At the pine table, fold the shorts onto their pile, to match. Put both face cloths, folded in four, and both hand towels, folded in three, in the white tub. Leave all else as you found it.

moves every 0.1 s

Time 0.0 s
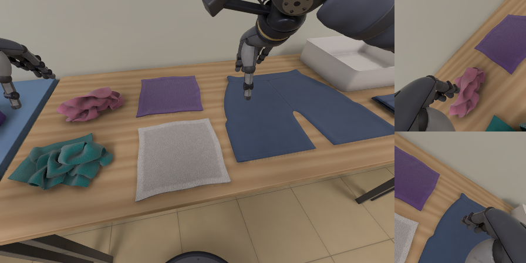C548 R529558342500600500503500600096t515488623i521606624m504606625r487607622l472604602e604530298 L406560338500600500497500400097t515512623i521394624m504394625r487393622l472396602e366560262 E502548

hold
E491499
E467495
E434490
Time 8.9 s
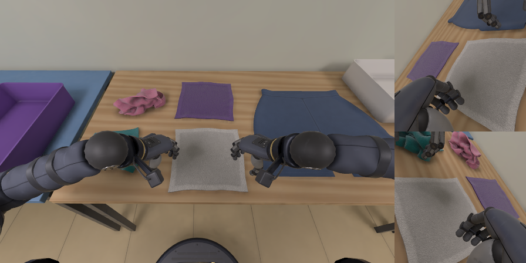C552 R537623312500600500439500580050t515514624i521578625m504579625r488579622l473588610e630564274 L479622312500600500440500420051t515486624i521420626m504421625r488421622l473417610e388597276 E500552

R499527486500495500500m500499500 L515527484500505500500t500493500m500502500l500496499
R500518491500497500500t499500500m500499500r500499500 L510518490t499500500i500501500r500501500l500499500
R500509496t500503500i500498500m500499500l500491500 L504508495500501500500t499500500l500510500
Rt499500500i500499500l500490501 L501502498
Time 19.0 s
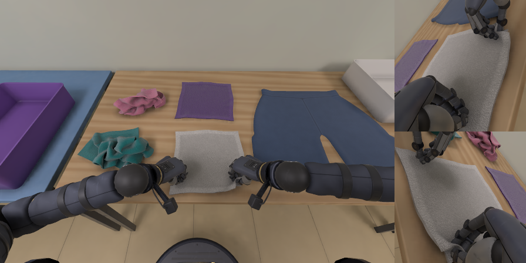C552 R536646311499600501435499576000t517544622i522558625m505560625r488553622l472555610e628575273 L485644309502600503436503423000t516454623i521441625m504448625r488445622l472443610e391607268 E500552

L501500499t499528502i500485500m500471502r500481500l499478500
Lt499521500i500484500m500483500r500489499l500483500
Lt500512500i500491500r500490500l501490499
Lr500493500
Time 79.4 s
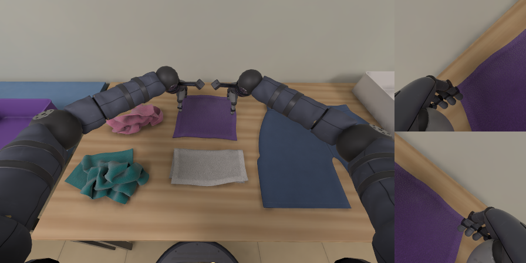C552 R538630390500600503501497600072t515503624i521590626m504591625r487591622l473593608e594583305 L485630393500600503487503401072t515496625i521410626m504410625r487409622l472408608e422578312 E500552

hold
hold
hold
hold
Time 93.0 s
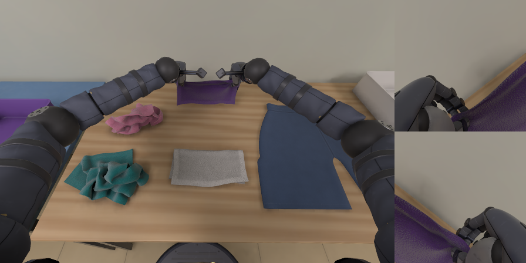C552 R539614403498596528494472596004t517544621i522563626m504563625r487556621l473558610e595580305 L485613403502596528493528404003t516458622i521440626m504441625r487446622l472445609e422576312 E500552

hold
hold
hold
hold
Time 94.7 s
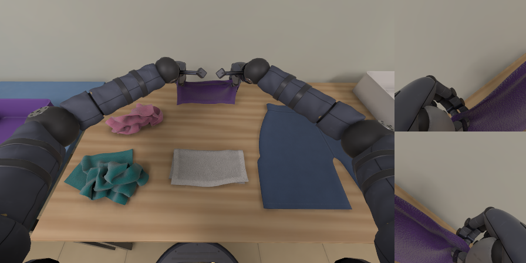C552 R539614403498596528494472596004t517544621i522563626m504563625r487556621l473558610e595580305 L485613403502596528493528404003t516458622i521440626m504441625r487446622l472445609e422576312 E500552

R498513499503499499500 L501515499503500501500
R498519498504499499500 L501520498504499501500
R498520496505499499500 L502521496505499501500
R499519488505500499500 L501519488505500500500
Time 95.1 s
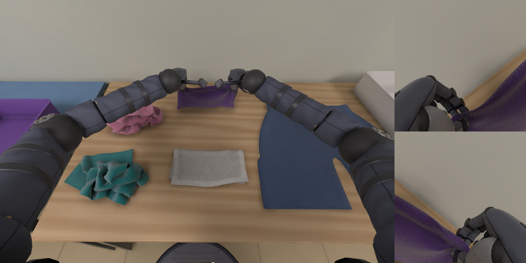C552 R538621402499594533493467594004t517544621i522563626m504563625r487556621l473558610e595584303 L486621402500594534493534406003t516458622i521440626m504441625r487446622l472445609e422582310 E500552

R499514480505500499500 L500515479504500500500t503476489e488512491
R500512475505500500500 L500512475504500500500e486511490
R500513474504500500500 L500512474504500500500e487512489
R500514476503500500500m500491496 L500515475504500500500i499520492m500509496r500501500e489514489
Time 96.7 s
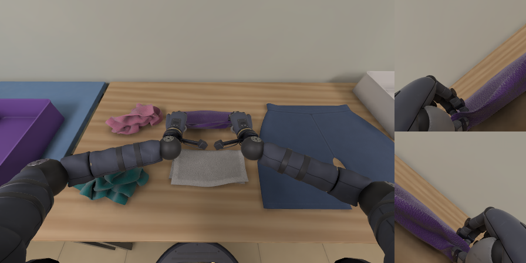C552 R538642370500585552493448585004t517545621i522563626m504563626r487556621l473558610e607603279 L486642370501585552493552415002t515457622i521440626m503441625r487447622l472446609e410601293 E500552

Lt504476488i499520492r500501500
Rt501519491i499482494
Rt501516493i499484495m500492497 Lt503481492i500517494m501508497r500500499l500499500
Rt501515494 Lt502494498i500509497m501504498r500496500l500496500
R501499499t500511496i498486496m500493498r500501500l500501500 L500499499t501507502i500501499m501499500r500492500l499492500
Rt499499500i499493497m500496498r500504500l500504500 L500499498t500508502m501500499r500495500l500494500
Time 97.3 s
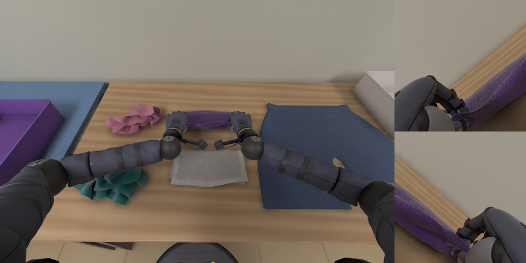C552 R538642370500585552493448585004t517544622i521563626m504563626r487556621l473558610e607603279 L486642370501586552493552415004t515459623i521440626m504440626r487443622l472442609e410601293 E500552

R500499499t498488502i499499499m501500499r500507500l500506500 Lt500513502i500496499m501496499r500493500l500493500
R500499499t498488502i500498499m501499499r500505500 L500499499t500508501i500498500m500499500r500498500l501498500
R500499499t499485502i500505500m500505500r500507500l500507500 L500499499t500509500i500493500m500494500r500493500l500493500
R501499499 Lt500504499l500495500
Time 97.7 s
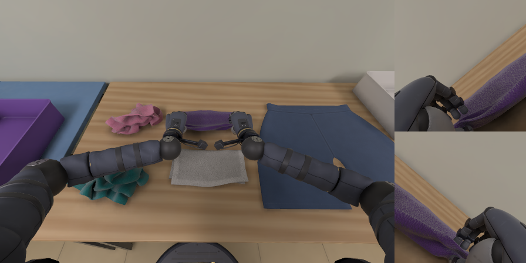C552 R539642370500585552493448585017t515531624i521563625m504563625r487564621l473565610e608603279 L486642370500586552493552415019t515471625i521437625m504438625r487437622l472435609e409601293 E500552

Rt500495500i500504500m500503500 L500500499i500496500
R500500499t500501500 Li500499500
Rt500502500 Lt500499500
Rt500501500
hold
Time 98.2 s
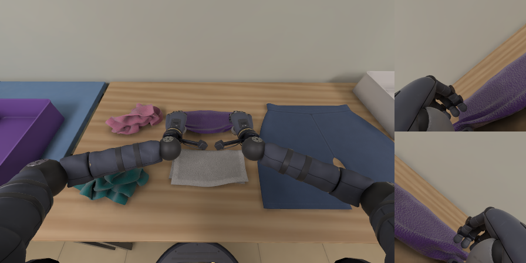C552 R539642370500585552493448585024t515527624i521566625m504566625r487567621l473569610e608603279 L486642370500586552493552415025t515473624i521434625m504434625r487433622l472431609e409601293 E500552

R500498497499499500500t500498500i500502500m500502500r500502500l500503500 L500498496500501500500t500502500i500498500m500497500r500498500l500497500e497496501
R501495493498496501500 L499495490498503500500
R502492487496493501500t500494500i500506500m500507500r500506500l500506500 L498492484496506499500t500507500i500494500m500493500r500494500l500493500
R503490482493492501500 L498490480494508498500m500495500
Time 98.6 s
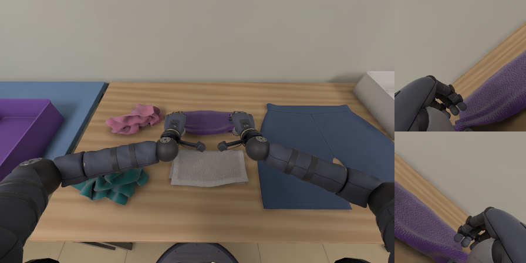C552 R539641368497586550490450586028t515526624i521568625m504568625r487569621l473571610e611600277 L486641367502587550490550414029t515475624i521432625m504431625r487431622l472429609e406599292 E500552

R503488480492490501500t500493500i500506500m500506500r500506500l500506500 L498488484493510499500t500507500i500493500m500494500r500493500l500494500
R503488480493487499500i500504500 L498488493492512501500t500504500i500496500
R502488481493486498500t500495500i500504500m500504500r500504500l500504500 L499488499492514503500t500504500i500496500m500496500r500496500l500496500
R502488482493485497500i500503500r500503500 L500488501493515504500
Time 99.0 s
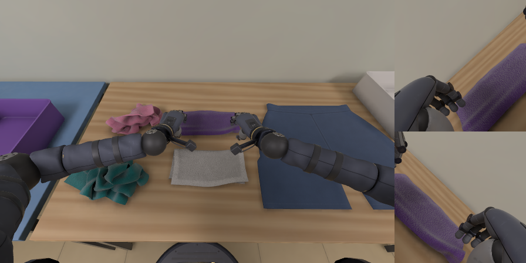C552 R540635358490592538473460588043t515518624i521576625m504576625r487576621l473579610e620590275 L485635361510592538473539412044t515482624i521424625m504424625r487423622l472421610e398591293 E500552

R502488483493485496500t500496500i500504500m500504500r500504500l500504500 L500488502493515504500t500504500i500496500m500496500r500497500l500497500e489471509
R502488483493485496500 L500488502493515503500e491468510
R501488483493485497500t500496500i500504500m500504500r500504500l500504500 L500488503493515503500t500504500i500496500m500496500r500496500l500496500e493468510
R501488484492485497500 L500488503493515504500m500498500e496469510
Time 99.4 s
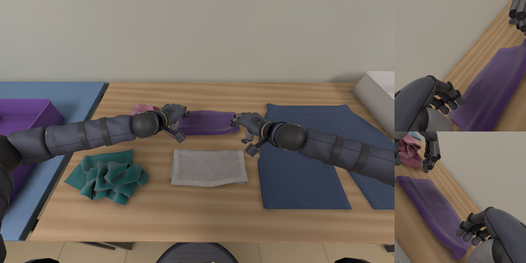C552 R540630350488596526451471582052t515514624i521580625m504580625r487580621l472583610e626578275 L485630362512596526452529417052t515486624i521420625m504420625r487420622l472418610e394578297 E500552

R501488484492484496500t500496500i500503500m500503500r500504500l500503500 L500488504493515504500t500504500i500496500m500497500r500496500l501496500
R501488485493484496500i500502500m500502500e506472503 L500488505493515504500
R501490487494487497500i500503500m500502500l500502500 L501490505493514503500t500503500m500497500r501497500
R501492491495491498500i500502500m500502500r500501500 L501492504495510502500i500499500
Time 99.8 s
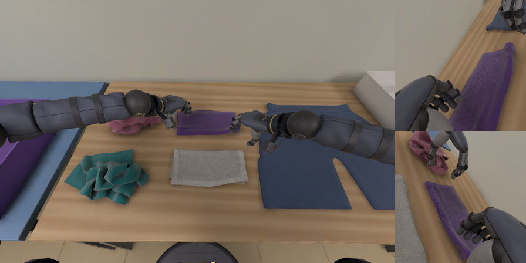C552 R541626344488598515434481573058t515510624i521583625m504583625r487584621l472586610e629567275 L486626363511598516435519426058t515490624i521417625m504417625r487416622l473414610e395565301 E500552

R500496494497494499500 L501495502497506501500m500499500r500499500
hold
R500499500499499500500 L500499500
Rt500499500
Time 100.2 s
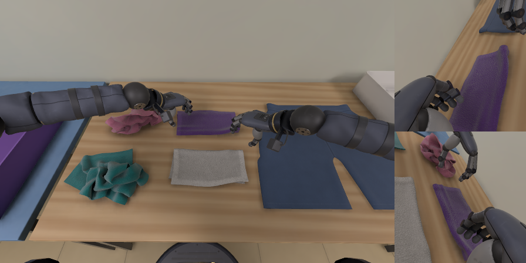C552 R541624342489599511429485568060t515510624i521584625m504584625r487584621l472587610e629565276 L486624364511599511429515431061t515491624i521416625m504416625r487415622l473414610e396562302 E500552

hold
hold
R492501495500497499500r500501500 L506500503500503501500i500499500l500499500
R484501490500493499500t500499500i500501500m500501500r500502500l500501500 L513501507499508501500t500501500i500498500m500499500r500499500l500498500
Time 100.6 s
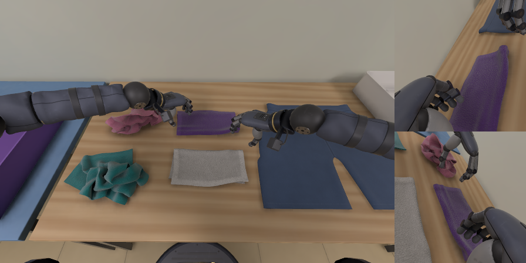C552 R540624341489599510428485567060t515509624i521584625m504584625r487585621l472587610e629566277 L487624364510599511428515432061t515491624i521416625m504416625r487415622l473413610e397562303 E500552

R478501487499489498500 L519502512499512502500
R475502485499486498500t500498500i500502500m500502500r500502500l500502499 L522503514499514503500t500502500i500498500m500498500r500498500l500499500
R473503484499485498500 L523502514499515503500
R475504485499485498500t500498500i500502500m500502500r500502500l500502499 L522503513499515502500t500502500i500498500m500498500r500498500l500499500
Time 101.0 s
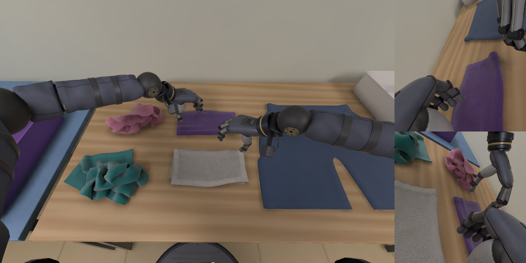C552 R529625334490599507416488552064t515508624i521586625m504586625r487587621l472589609e625567282 L496625370509599507416511447064t515492624i521414625m504414625r487413622l473411609e407561310 E500552

R477505487499485497500l501500500 L521505511499515502500i500499500
R479506488499485497500t500498500i500502500m500502500l500502500e486498518 L519507510500515502500t500502500i500499500m500498500r500498500l500498499e529511510
R481507490499485498500 L517507509500516502500i500499500
R482508491499485498500t500498500i500502500m500502500r501502500l500501500 L515508508499516503500t500502500i500498500m500498500r500498500l500497499
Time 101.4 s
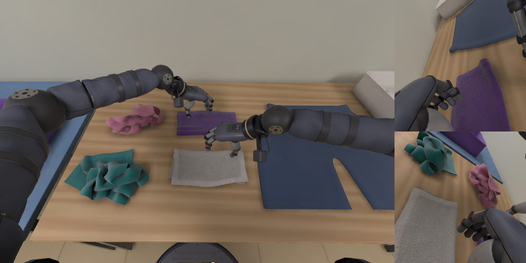C552 R521627330493600504406492535067t515506624i521588625m504588625r487588621l472591609e619567290 L503627374507600504407508465067t515494624i521413625m504412625r487412622l473412609e420567314 E500552

R484509492499485498500 L514509506499515503500l499496499
R486509494499484498500t500498500i500502500m500502500r500502500l500501500 L512510505500515502500t500502500i500498500m500498500r500498500l499496499
R489511496499485498500 L510511504500515502500
R490513497499486498500 L509513503499514502500
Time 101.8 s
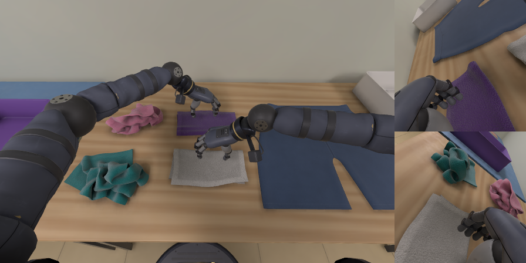C552 R515632327496600501401496512071t515504624i521590625m504590625r488590621l472591609e612569296 L509632376504600501401504487071t515496624i521410625m504410625r487410622l472409608e434572316 E500552

R493519498500490498500 L507518501499510502500
R495524499500495499500 L506524500500505501500
R496524500 L503523500
R497518500 L502519500
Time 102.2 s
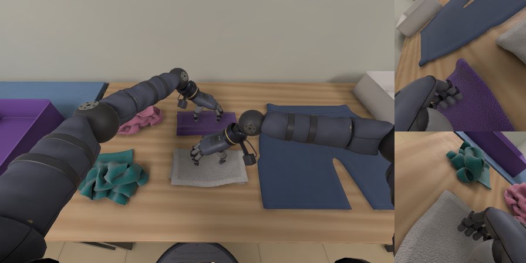C552 R512642326498600500400498499072t515504624i521590625m504590625r487590621l472591609e607574299 L512641376502600500400502500072t515496624i521410625m504410625r487409622l472408608e445577316 E500552

R499510500e498502501 L501510501
L500503500
hold
hold
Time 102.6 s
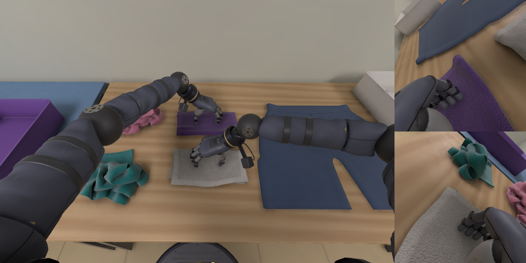C552 R511644326498600500400498500072t515504624i521590625m504590625r487590621l472591609e607575299 L512644377502600500400502499072t515496624i521410625m504410625r487409622l472408608e446578315 E500552

L500500500
hold
R500501500
R500503500 L500502500
R500504500
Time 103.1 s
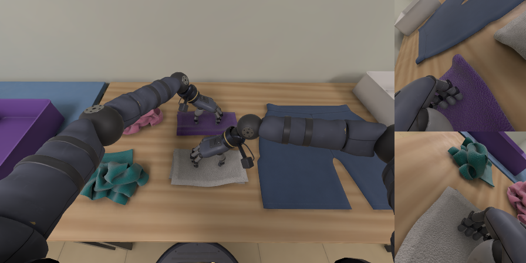C552 R511645326498600500400498500072t515504624i521590625m504590625r487590621l472591609e607575299 L512645377502600500400502499072t515496624i521410625m504410625r487409622l472408608e446578315 E500552

R500505500 L500502500
R500506500 L500502500
Rt501500500 L500503500
hold
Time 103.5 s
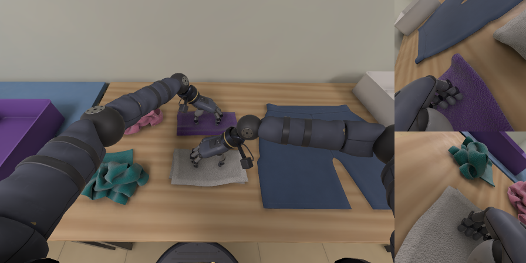C552 R511645326498600501400498500072t515503624i521590625m504590625r487590621l472591609e606575299 L512645377502600500400502499072t515496624i521410625m504410625r487409622l472408608e447579315 E500552

L500503500
L500503500
L500503500
Rt500504500i500498500m500499500r500494500l500496501 L500504500t501496500i500501500m500501500r500506500l500505501
Rt500508500i500496500m500498500 Lt501491500i500503500m500502500
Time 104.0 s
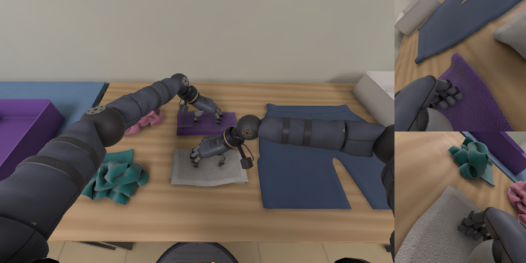C552 R511645326498600501400498500072t515503624i521590625m504590625r487589621l473589609e606575300 L512646377502600501400502499072t515496624i521410625m504410625r487410622l472410609e447579315 E500552

Rt501512500i500494500m500497500l500497500 Lt501490500i500504500m500503500
Rm500496500r500497500l499500499 L500504500i500504500r500503500l500502500
Rt501513500i500493500m500495500r500497500l499500498 Lt500491500i500506500m500504500r500503500l500503500
Rt501509500r500496500l499500498 Lt500494500i500504500r500504500l500503500
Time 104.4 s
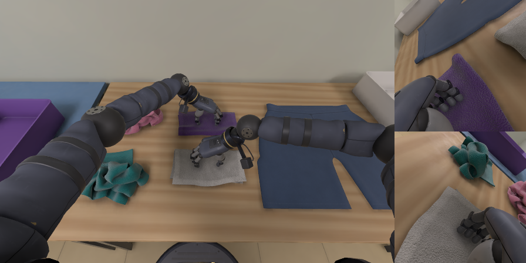C552 R511645327498600501400498500062t515510624i521586625m504587625r487584621l473583611e606575300 L512646377502600501400502499063t515490624i521413625m504412625r487416622l472414609e447579315 E500552

Ri500495500m500496500r500496500l500498498 Lt500492500i500505500m500504500l500503500
Ri500496500m500496500r500496500l500498499 Lt501495500m500504500r500504500l500503500
Rt500504500r500496500l500497500 L500505501t501493500i500505500m500504500
Rt500503500 Lt501495500m500504500r500503500l500502500
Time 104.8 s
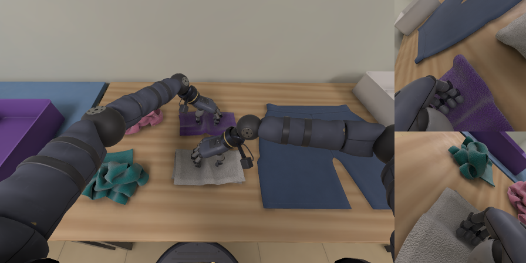C552 R511645327498600501400498500054t515513624i521582625m504583625r487579621l473580609e606575300 L512646377502600501400502499054t515485624i521417625m504416625r487420622l472419609e448579315 E500552

Rt500506500i500496500m500497500r500498500l500498500 L499504500t500492499i500505500m500504500r500503500l500502500
Rr500498500 Lt500494499m500504500r500503500l500503500
Rt501511499i500495500m500496500l500498500 Lt501491499i500506500m500504500r500503500l500503500
Rt501515498i500493499m500495500r500498500 L500505500t501495500m500504500r500503500l500503500
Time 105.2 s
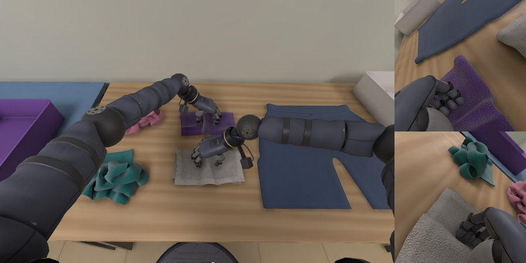C552 R511645326498600501400498500050t515515624i521579625m504580625r487576621l473578609e606575300 L512646377502600501400502499045t515480624i521421625m504420625r487423622l472421609e447579315 E500552

Rt501518497i500490499m500494500r500497500l500497500 Lt501493499i500506499m500504500r500503500l500503500
Rm500494500r500496500l500496500 Lt500495500m500504500r500504500l500504500
R501505500t501507499i500493500m500495500r500495500l500495500 Lt500494499i500505499m500504500
Rt500500501i500496500m500496500r500495500l500495500 Li500504500r500503500l500503500
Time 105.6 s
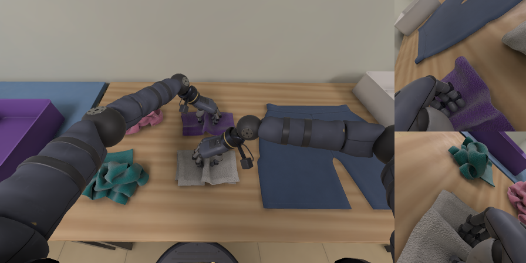C552 R511646326497600501400497500025t516532622i521570625m504573625r487571621l472573609e607576299 L512646377503600501400503499035t515474623i521426625m504425625r487428622l472426609e448579315 E500552

Rt500498501m500497500r500495500l500495500 Lt501492499i500506500m500504500r500503500
Rt500497501r500496500l500496500 Ll500502500
Rt500496501i500499500m500498500r500497500l500497500 Lm500503500r500503500l500502500
Rt500495501 Lt500498500m500503500r500503500l500503500
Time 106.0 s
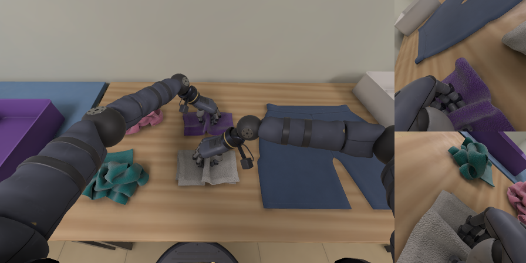C552 R511645326497600501400497500024t516531622i521569625m504571624r487566621l472568609e607576299 L512646377503600501400503499025t516469623i521430625m504428624r487431622l472429609e448579315 E500552

R502505500 Lt500501500r500503500l500503500
Rt500495501 Lt499503501r500503500l500503500
Ri500500501m500500501 Lt499503501i500500501
Rt500495502 Lt499504501
Lm500500501
Rr500499500l500499500 L498506501
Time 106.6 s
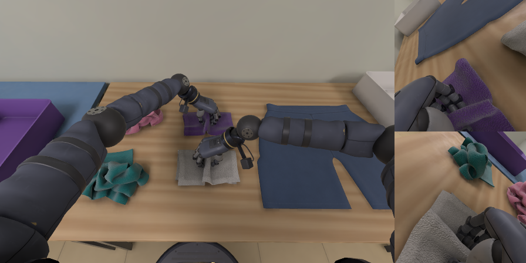C552 R511645327497600501400497500026t516529624i521569626m504570625r487565621l472567609e607576299 L513646377503600501400503499025t515471623i521431625m504431625r487434622l472432609e448579315 E500552

Rr500501500l500501500 Lt500503501r500499500l500499500
Rt500498501i500498500 L498505501i500501500
Rt499496501i500499500m500497500r500503500l500503500 Lt500498500i500503499r500502500l500502500
Rt499499501i500497500m500495500r500501500l500501500 Lt500493499i500505499m500502500
Rt500502500i500496499m500499500r500496500l500496500 Lt501488497i500508498m500504499
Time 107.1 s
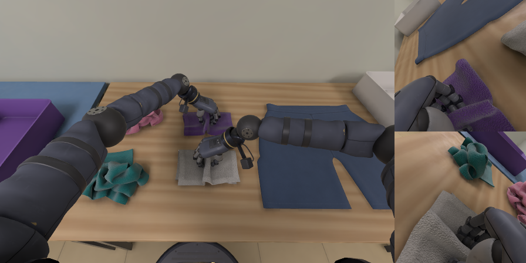C552 R511645327497600501400497500024t515529624i521567626m504568625r487567622l472569609e607576299 L512646377503600501400503499021t515468623i521434625m504432625r487435622l472434609e448579315 E500552

Rt500509498i500493498m500498499 Lt501486496i500508498m500504499
Rt501511497i500492498m500497499r500495500l500496500 Lt501490497r500502499l500502500
Rt501511497 L499505500t501491497i499506499m500503500
Rt501512496i499493498m500497499 Lt501491497i499507499r500502500
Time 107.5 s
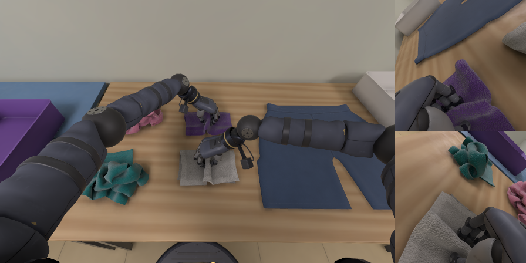C552 R511645326497600501400497500012t516537622i521562624m504566624r487562622l472564609e607576299 L512646377503600501400503499013t516463622i521437624m504435624r487437621l472436609e448579315 E500552

Rt501513495i499492498m500496499l500499500 Lt501486495i499509498m500504499
Rt502515495i499490497m500496499r500499500 Lt502483494i500511497m500505499r500502500l500501500
R501505500t502514495 Ll500502500
R501506500i500490497m500496499r500499500l500498500 L498506501t502485494r500502500
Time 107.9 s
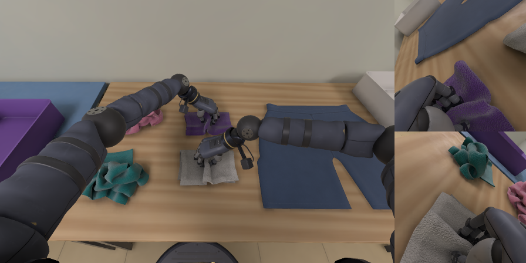C552 R511646326497600501400497500008t516540622i520562624m504564624r487561622l472563609e607576299 L512646377503600501400503499010t516461622i521437624m504437624r487439621l472437609e448579315 E500552

Rt501512496r500498500 Lt501487495r500502500l501502500
Rt501510497i500491498 L499505500t501489496i499509498
Rt502513495i500490497 Lt501487495i499511497m500504499
Rt502515494i500489497m500495499l500499500 Lt502484494i500512497m500505499r500501500l500501500
Rt502518492i499487496m500494499r500498500 L498506501t502481492i500514496m501506499
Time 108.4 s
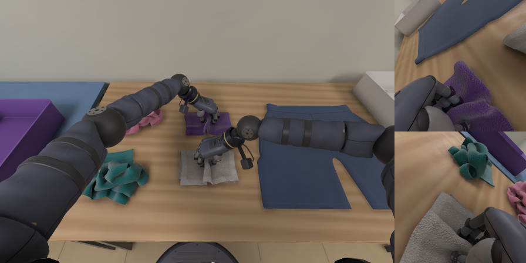C552 R511646327497600501400497500008t516540622i521561625m504563624r487560622l472561609e607576299 L513646377503600501400503499009t516461622i521438625m504437624r487440621l473439609e448579315 E500552

Rt502521490i499485495m500494498 Lt503478490i499515495m501507498r500502500
Rt503522490m500493498l501499500 Lt503477489i499516494l500501500
Ri500484495 L498505500t503476489m500507497r500502500
Rt503522490r500498500l500499500 Ll500501500
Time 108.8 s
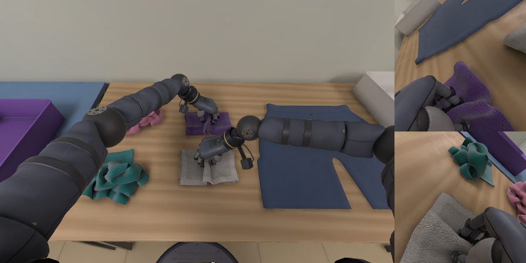C552 R511646327497600501400497500007t516540622i521561625m504562624r487559622l473560609e607576299 L512646377503600501400503499008t516461622i521439625m504438624r487442622l473440609e448579315 E500552

R501507500t503523489i499484494l500498500
Ri499484494m501493497r500498500 Li499516494m500508497l500501500
R502506500t503524489 L498506501
Lr500501500
Li499517494
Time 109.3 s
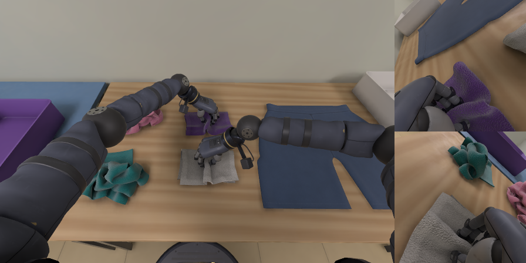C552 R511645327497600501400497500006t516540622i522560625m505562624r487557622l473558609e607576299 L512646377503600500400503500008t515461622i520439625m504438624r487443622l473441609e448579315 E500552

Ri499483494r500498499
hold
Rm500492498l500499500 Lt503476489i500517494
hold
R501502499m500492497 L498501501r500501500
R501495499t502525489r500498500 L499494501l500501500
R501484499499500498500 L499483501499500501500
